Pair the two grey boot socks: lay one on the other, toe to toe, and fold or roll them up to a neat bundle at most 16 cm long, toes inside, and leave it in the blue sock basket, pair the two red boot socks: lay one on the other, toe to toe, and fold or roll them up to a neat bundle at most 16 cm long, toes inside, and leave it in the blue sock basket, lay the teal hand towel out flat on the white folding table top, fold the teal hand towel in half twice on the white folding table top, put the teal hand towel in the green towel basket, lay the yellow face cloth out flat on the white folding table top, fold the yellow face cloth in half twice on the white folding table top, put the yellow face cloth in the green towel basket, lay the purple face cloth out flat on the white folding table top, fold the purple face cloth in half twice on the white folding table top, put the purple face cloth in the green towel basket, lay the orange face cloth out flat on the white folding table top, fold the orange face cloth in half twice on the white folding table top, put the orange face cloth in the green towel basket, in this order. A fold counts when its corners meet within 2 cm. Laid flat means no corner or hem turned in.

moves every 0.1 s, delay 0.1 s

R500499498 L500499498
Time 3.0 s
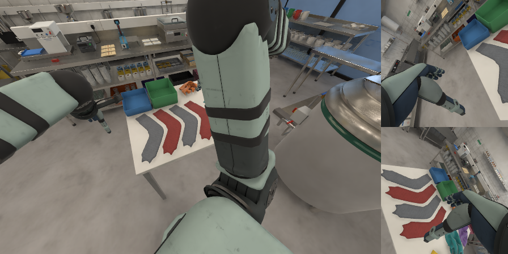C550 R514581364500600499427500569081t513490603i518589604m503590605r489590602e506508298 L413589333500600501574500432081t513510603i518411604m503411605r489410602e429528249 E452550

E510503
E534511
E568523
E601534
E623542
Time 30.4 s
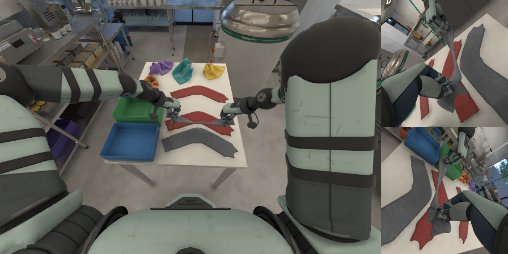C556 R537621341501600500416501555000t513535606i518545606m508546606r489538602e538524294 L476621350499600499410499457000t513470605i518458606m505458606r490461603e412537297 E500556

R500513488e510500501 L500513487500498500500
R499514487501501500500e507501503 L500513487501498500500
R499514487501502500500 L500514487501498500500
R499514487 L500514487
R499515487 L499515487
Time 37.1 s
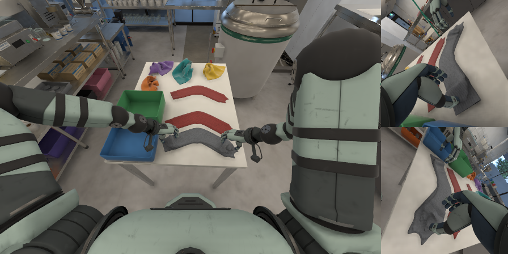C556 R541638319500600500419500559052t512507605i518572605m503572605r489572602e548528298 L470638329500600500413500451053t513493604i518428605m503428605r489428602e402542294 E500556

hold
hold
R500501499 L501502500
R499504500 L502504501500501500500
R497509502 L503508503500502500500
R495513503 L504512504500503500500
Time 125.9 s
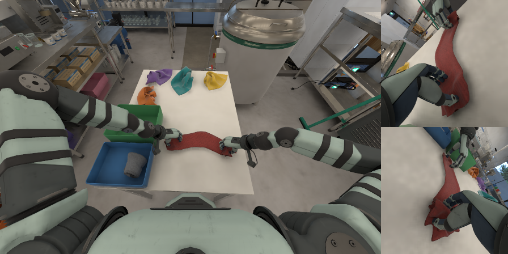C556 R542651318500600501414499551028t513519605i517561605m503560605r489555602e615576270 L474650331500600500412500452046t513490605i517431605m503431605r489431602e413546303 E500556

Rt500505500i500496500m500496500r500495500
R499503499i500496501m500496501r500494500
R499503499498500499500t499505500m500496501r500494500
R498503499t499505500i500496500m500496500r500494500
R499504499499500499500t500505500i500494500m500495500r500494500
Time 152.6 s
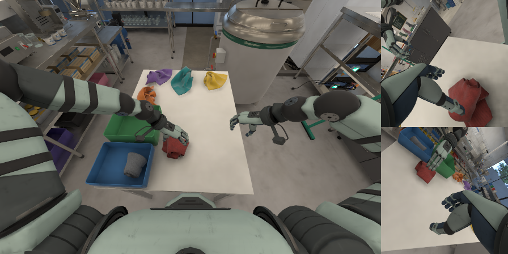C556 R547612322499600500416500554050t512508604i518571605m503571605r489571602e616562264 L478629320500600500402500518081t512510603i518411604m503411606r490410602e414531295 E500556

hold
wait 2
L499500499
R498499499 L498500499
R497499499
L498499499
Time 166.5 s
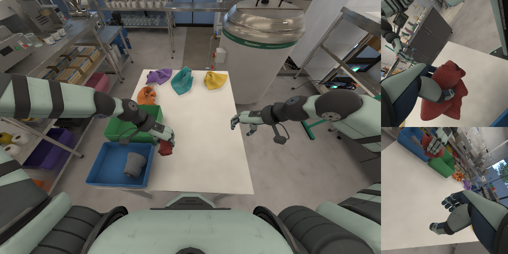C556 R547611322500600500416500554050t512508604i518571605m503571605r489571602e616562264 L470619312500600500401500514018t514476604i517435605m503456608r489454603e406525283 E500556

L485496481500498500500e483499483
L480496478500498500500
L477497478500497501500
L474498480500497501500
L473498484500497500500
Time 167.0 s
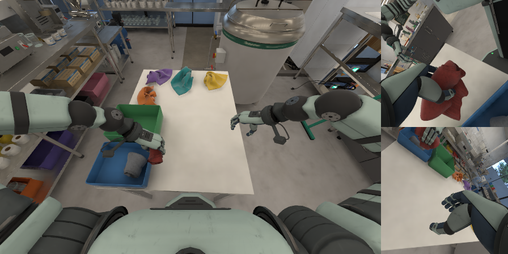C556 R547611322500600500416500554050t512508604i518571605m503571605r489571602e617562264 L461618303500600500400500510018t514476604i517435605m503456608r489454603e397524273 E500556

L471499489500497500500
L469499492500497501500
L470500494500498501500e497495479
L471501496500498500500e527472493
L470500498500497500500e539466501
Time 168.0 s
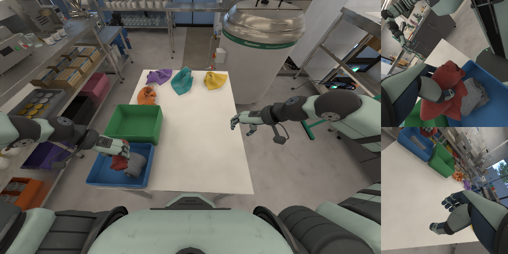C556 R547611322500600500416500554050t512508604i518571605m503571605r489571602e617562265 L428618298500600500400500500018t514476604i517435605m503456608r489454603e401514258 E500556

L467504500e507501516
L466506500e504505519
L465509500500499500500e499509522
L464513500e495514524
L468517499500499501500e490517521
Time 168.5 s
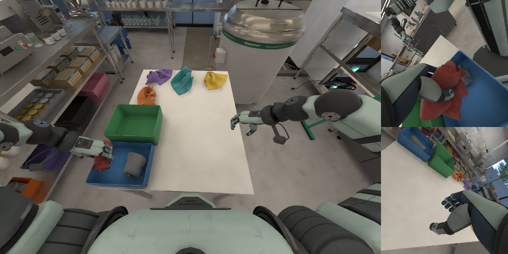C556 R547611322500600500416500554050t512508604i518571605m503571605r489571602e616562265 L410622299500600500400500497018t514476604i517435605m503456608r489454603e404515266 E500556

L476519499500499501500e487517514
L487522500
L495526499
L500529499
L502531500
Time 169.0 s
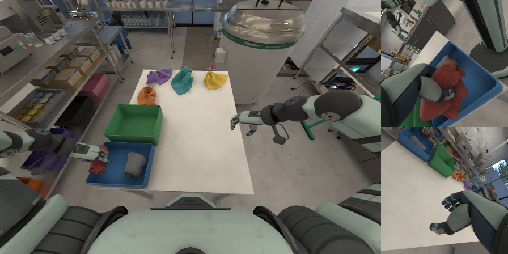C556 R547611322500600500416500554050t512508604i518571605m503571605r489571602e617562265 L401634299500600500400500496018t514476604i517435605m503456608r489454603e398525275 E500556

L505529499
L508525499
L509517499
L507510499
L504505498
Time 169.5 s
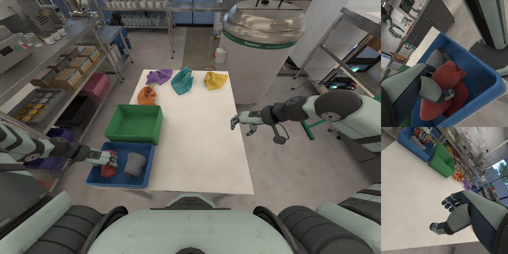C556 R547611322500600500416500554050t512508604i518571605m503571605r489571602e617562264 L404647299499600500400499496018t514476604i517435605m503456608r489454603e394534282 E500556

hold
L501500499t500488497
hold
hold
hold
hold
L501499499
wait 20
L501500499500500499500t500491498m501508496r500499500
Lt499503501i500494501m500492500r499487502
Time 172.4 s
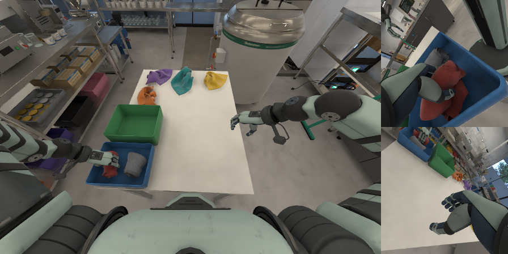C556 R547611322500600500416500554050t512508604i518571605m503571605r489571602e617562264 L405648299499600500400499496018t514476604i517435605m503456608r489454603e394535283 E500556

Lt499519501i501488501m500474500r500476501
Lt499524500i501486500m501465498r501473500
Lt499524499m501472496r501482499
Lt499513499m501486496r501489498
Lt500504500r500493498
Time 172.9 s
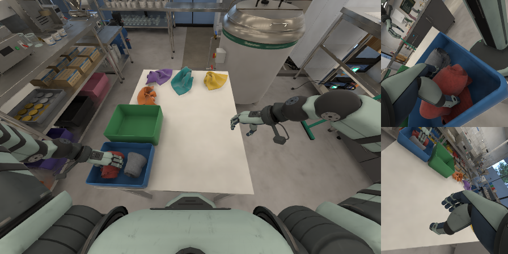C556 R547611322500600500416500554050t512508604i518571605m503571605r489571602e617562264 L405648299500600500400500496062t513497605i518422605m503423607r490427604e394536282 E500556

Lr500495499
L501500499m500501500
hold
hold
hold
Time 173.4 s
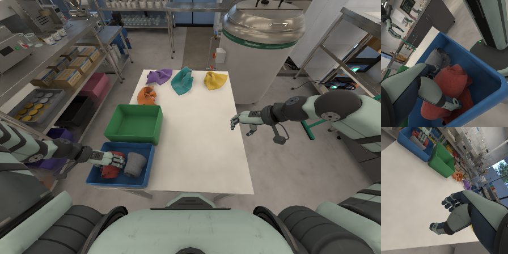C556 R547611322500600500416500554050t512508604i518571605m503571605r489571602e617562264 L405648299500600500400500496068t513501605i518420605m504421605r490420602e394536283 E500556

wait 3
L501496499
L501491499
L500484499
L500478499
L500472498
L500469498
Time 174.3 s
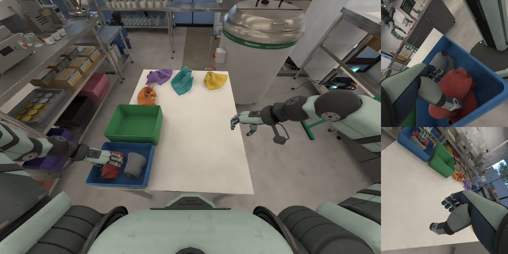C556 R547611322500600500416500554050t512508604i518571605m503571605r489571602e617562264 L406642299500600500400500496068t513501605i518420605m504421605r490420602e396531280 E500556

L501467500
L502467501
L504468502
L505469503
L506471504e516486492
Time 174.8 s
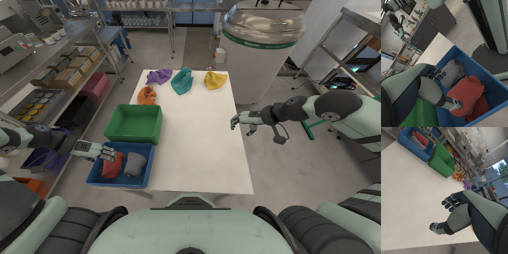C556 R547611322500600500416500554050t512508604i518571605m503571605r489571602e617562265 L406626299500600500400500496068t513501605i518420605m504421605r490420602e403519272 E500556

L505475504e517489499
L504483503e513493502
L503489502e508497502
L501495500e504499502
hold
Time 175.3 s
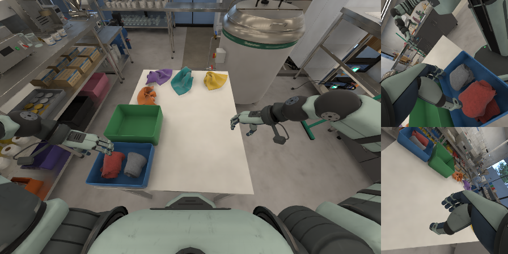C556 R547611322500600500416500554050t512508604i518571605m503571605r489571602e616562265 L409614301500600500400500496068t513501605i518420605m504421605r490420602e410513270 E500556

hold
hold
L504499501500498500500t500499500i500502500m500502500r500501500
L509499505500496500500t500496500i500506500m500505500r500505500
L518498510501494500500t500492500m500505500r500508500
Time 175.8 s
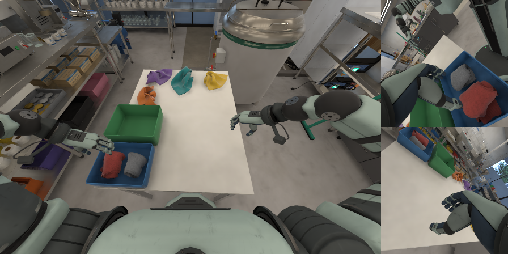C556 R547611322500600500416500554050t512508604i518571605m503571605r489571602e617562265 L410614302500600500400500494067t513501605i518421605m504421605r490421602e411513270 E500556

L526497515501491500500t500491500i500506500m500505500r500505500
L533495519500488500500t500496500i500505500m500505500r500505500
L536495522500487500500t500497500m500505500r500503500
L538495523501486500500t500496500i500503500m500501500r500503500
L538495523501486500500t500485499i500509500m500504500
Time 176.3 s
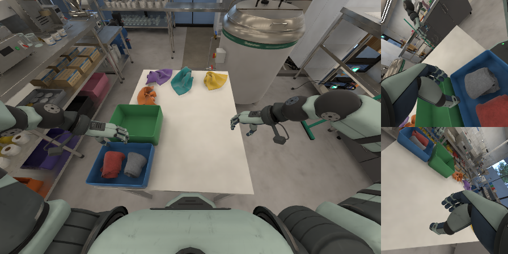C556 R547611322500600500416500554050t512508604i518571605m503571605r489571602e617562265 L426612312500600500403500475051t513493605i518430605m504429605r490429602e416511270 E500556

L539495523500485500500t500499500i500501500m500501500
L537496522500486500500
L534496520501487500500i500496500
L529496518501489500500
L520497512501492500500
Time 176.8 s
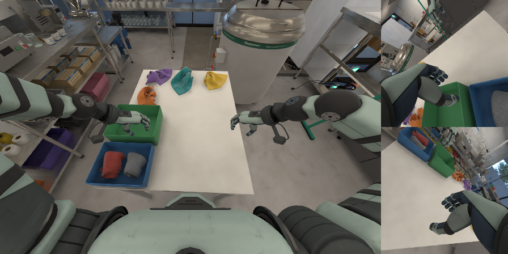C556 R547611322500600500416500554050t512508604i518571605m503571605r489571602e616562264 L445610324500600500412500452047t513490605i518431605m504431605r490430602e427508272 E500556

L512498507500496499500
L505499502500498499500
hold
L499500499
hold
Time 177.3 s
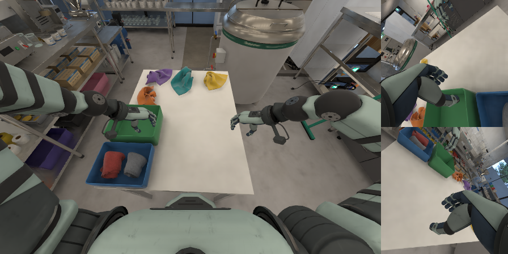C556 R547611322500600500416500554050t512508604i518571605m503571605r489571602e617562264 L450609327500600500415500447048t513491605i518431605m504431605r490430602e431508273 E500556

hold
hold
L498499499
hold
hold
L499500499
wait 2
B498498501
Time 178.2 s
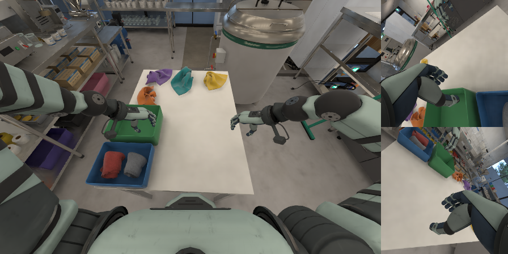C556 R547611322500600500416500554050t512508604i518571605m503571605r489571602e616562264 L450609327500600500415500447048t513491605i518431605m504431605r490430602e431508273 E500556

B492492503
B483484507
B474476510
B466468513
B460461515
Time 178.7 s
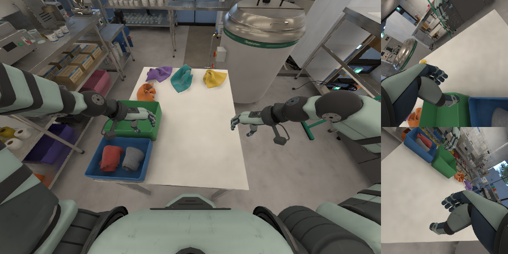C556 R548611321500600500416500554050t512508604i518571605m503571605r489571602e616562264 L450609326501600500415501447048t513491605i518431605m504431605r490430602e430508274 E500556

B456457517
B453454518
B452453519
B454455518
B457458517
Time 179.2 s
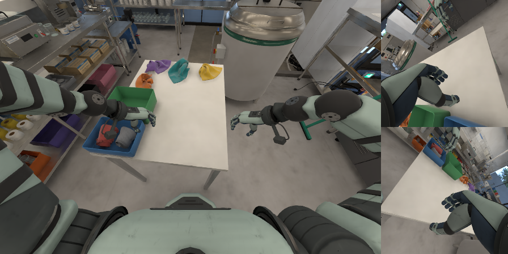C556 R547611322500600500416500554050t512508604i518571605m503571605r489571602e614562266 L450609327500600500415500447048t513491605i518431605m504431605r490430602e429508276 E500556

B461462515
L497501501500500500500 B466467513
B473474510
B482483507
B491492504
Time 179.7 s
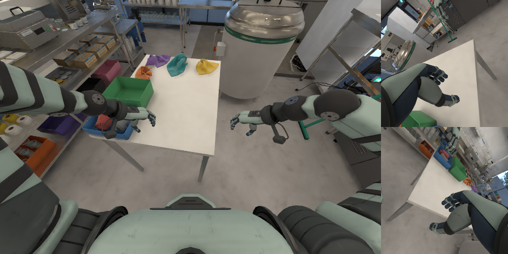C556 R547611323499600500416499554050t512508604i518571605m503571605r489571602e614562267 L449609328500600501415500447048t513491605i518431605m504431605r490430602e429508276 E500556

B498496503
B499492507
L500500500 B497484515
B495476522
B494469528
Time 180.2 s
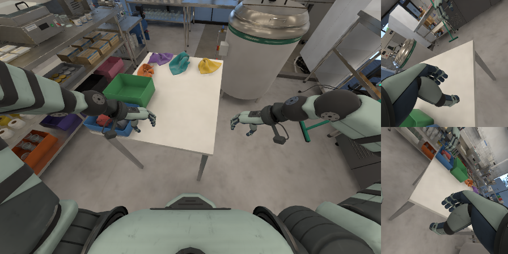C556 R548612322500600500416500554050t512508604i518571605m503571605r489571602e617562263 L450610327501600500415500447048t513491605i518431605m504431605r490430602e432508273 E500556

B493461534
B493455540
B492449546
B491445551
B491441554
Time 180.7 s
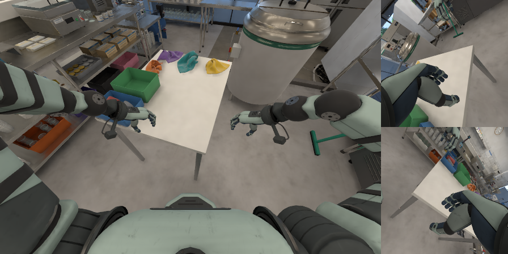C556 R548611322500600500416500554050t512508604i518571605m503571605r489571602e615562263 L450609327500600500415500447048t513491605i518431605m504431605r490430602e429508275 E500556

B490438556
B490435558
B490432562
B490431562
B490431562
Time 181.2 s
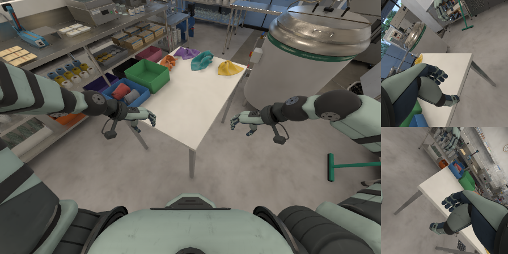C556 R547611322500600500416500554050t512508604i518571605m503571605r489571602e614562263 L450609327500600500415500447048t513491605i518431605m504431605r490430602e429508276 E500556

B490433560
B490435559
B490439556
B491442552
B492447547
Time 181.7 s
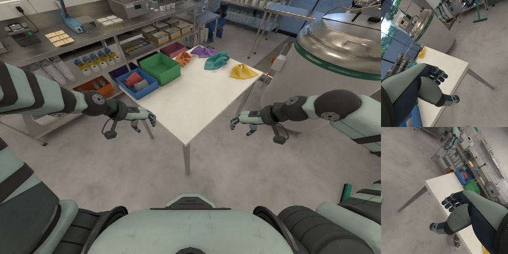C556 R547611323500600500416500554050t512508604i518571605m503571605r489571602e614562263 L450609327500600500415500447048t513491605i518431605m504431605r490430602e428508276 E500556

B492453543
B493459538
B494465533
B495472526
B496479519
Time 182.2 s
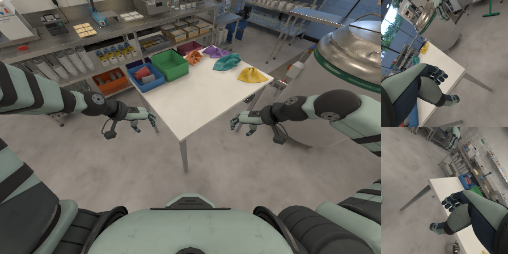C556 R547611322500600500416500554050t512508604i518571605m503571605r489571602e615562264 L449609327500600500415500447048t513491605i518431605m504431605r490430602e429508275 E500556

B497487512
B499494505
B501496502
B504492504
B507486508
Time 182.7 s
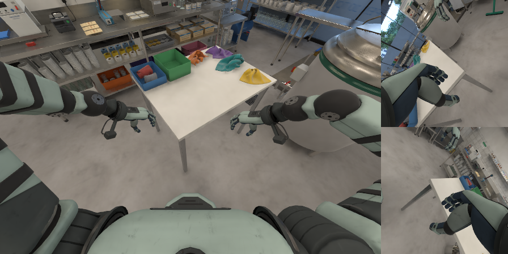C556 R547611322500600500416500554050t512508604i518571605m503571605r489571602e616562265 L450609327500600500415501447048t513491605i518431605m504431605r490430602e431508274 E500556

B511479512
B514474515
B517468518
B519463520
B522458524
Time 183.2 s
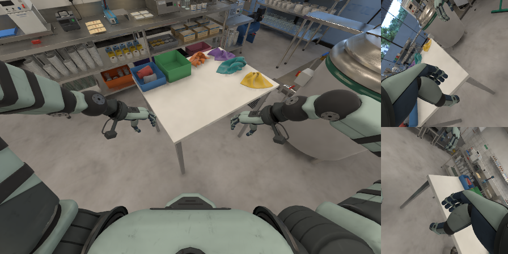C556 R547611323500600500416500554050t512508604i518571605m503571605r489571602e615562263 L450609327500600500415500447048t513491605i518431605m504431605r490430602e429508273 E500556

B524454527
B527449529
B528446530
B531442533
B532440534
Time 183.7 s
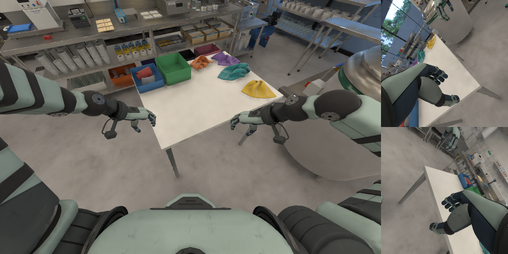C556 R547611323500600500416500554050t512508604i518571605m503571605r489571602e614562262 L450609327500600500415500447048t513491605i518431605m504431605r490430602e429508273 E500556

B534438535
B535437537
B535436538
B535435537
B535434537
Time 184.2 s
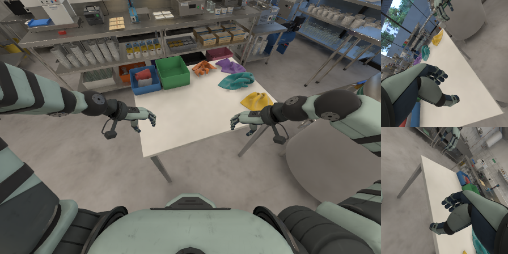C556 R547612322500600500416500554050t512508604i518571605m503571605r489571602e613562261 L450609327500600500415500447048t513491605i518431605m504431605r490430602e428508273 E500556

B536433538
B535435537
B534438536
B532440534
B531441533
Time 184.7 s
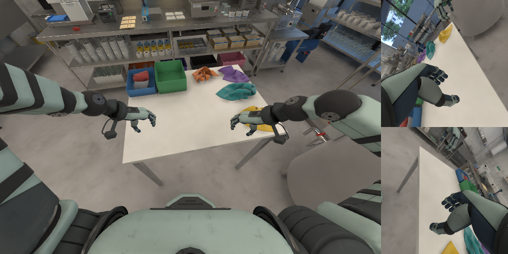C556 R547612322499600500416500554050t512508604i518571605m503571605r489571602e613562261 L449609327500600500415500447048t513491605i518431605m504431605r490430602e427508273 E500556

B529445532
B528449530
B525453527
B523456525
B520461522
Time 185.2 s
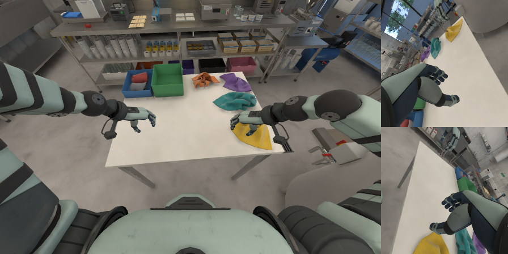C556 R547611322500600500416500554050t512508604i518571605m503571605r489571602e614562262 L449609327500600500415500447048t513491605i518431605m504431605r490430602e428508273 E500556

B517467518
B514473515
B511478513
B508484509
B505490506
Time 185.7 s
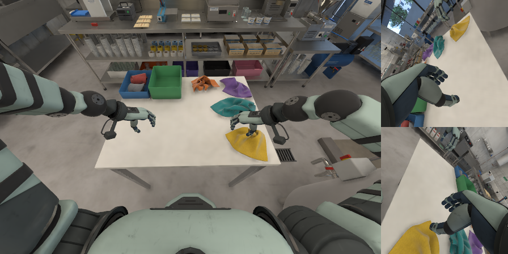C556 R547611322500600500416500554050t512508604i518571605m503571605r489571602e615562263 L449609327500600500415500447048t513491605i518431605m504431605r490430602e429508273 E500556

hold
hold
hold
B504500500
B514500500
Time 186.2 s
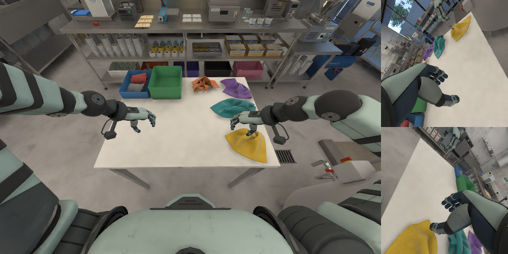C556 R547611322500600500416500554050t512508604i518571605m503571605r489571602e617562265 L450609327500600501415500447048t513491605i518431605m504431605r490430602e431508273 E500556

B527499500
B537499500
B543500500
B541501500
B532500500
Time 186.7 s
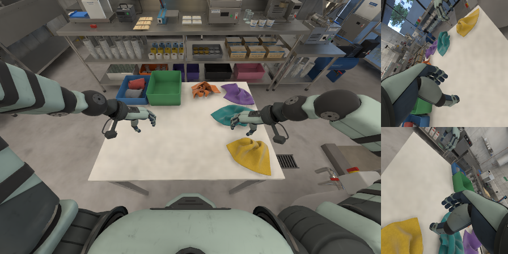C556 R547612322499600500416500554050t512508604i518571605m503571605r489571602e616562262 L450609327500600500415500447048t513491605i518431605m504431605r490430602e431508271 E500556

B519500500
hold
hold
hold
hold
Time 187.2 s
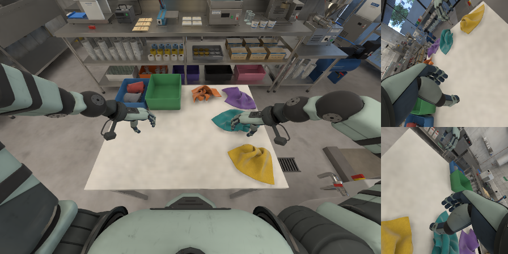C556 R547611322500600500416499554050t512508604i518571605m503571605r489571602e617562264 L450609326500600501415500447048t513491605i518431605m504431605r490430602e431508273 E500556

hold
hold
hold
hold
hold
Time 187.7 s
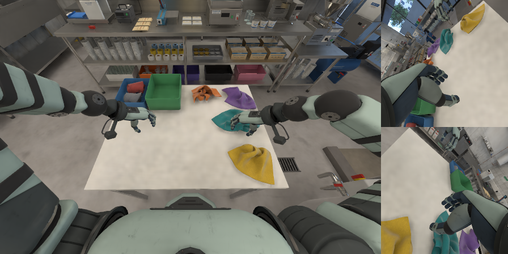C556 R547612322500600500416500554050t512508604i518571605m503571605r489571602e616562264 L450609327500600500415500447048t513491605i518431605m504431605r490430602e431508273 E500556

hold
Rt500503500i500498500m500499500r500498500 L504500503t500498500i500501500m500501500r500501500
R500500499t500506500i500495500m500495500r500495500 L510500506t500495500i500505500m500505500r500505500
R502499498i500495500m500492500 L520501511
R503499498t500505500i500495500m500495500r500495500 L529501516t500495500i500505500m500505500r500505500
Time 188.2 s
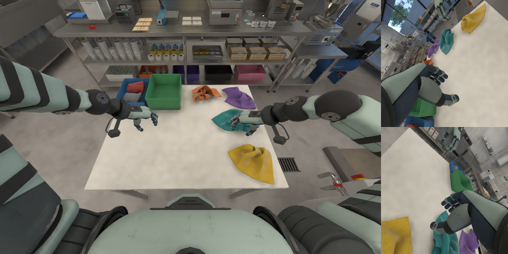C556 R548612322500600500416500554044t512512604i518568605m503568605r489568602e617562264 L453609329500600500415500447043t513488605i518433605m504433605r490432602e432508274 E500556

R504499498t500504500i500495500m500495500r500495500 L537503521t500496500i500505500m500505500r500505500
R505499498t500504500i500495500m500496500r500495500 L540505523500499500500t500496500
R506498499t500502500i500499500m500499500 L541506524t500495499m500501500r500503500
R506498499t501514498i500493499m500496499 L541507523t501485496i500508498m500504499
R506499498t500501500i500499500m500499500 L541508522t500499500i500501500m499500500
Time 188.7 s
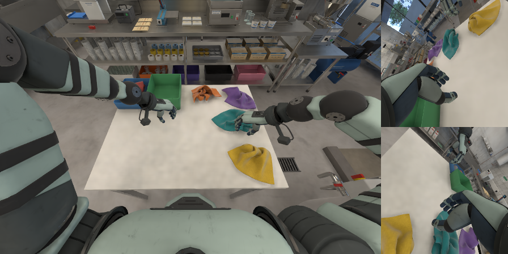C556 R550611322499600500416500554032t513517604i518562605m503562605r489561602e617563262 L473612341500600500416500446030t513482604i518439605m504438605r490438602e443513282 E500556

R507499498t501508498i500494499m500496499 L541510522i500499500
R508498498t500495501i500502501m500501501 L540511521m500499501
R508498499 L540512520
R508498499 L539512520e514522518
R508498498i500501500 L539513519500499500500e511524519
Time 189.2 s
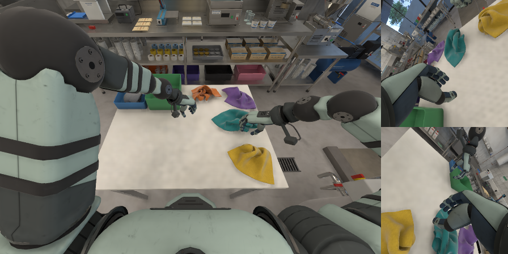C556 R555611321499600500416500554028t513520604i518560606m503561605r489561602e618564259 L495617352500600500416500446029t513481605i518440605m503439605r490439602e455522291 E500556

R508497498 L538513518e509525519
R509497499 L538515517e509528519
R510498499 L538518516e510533519
R511498499 L537521516e512537518
R512498499 L536524515501499499500e514542517
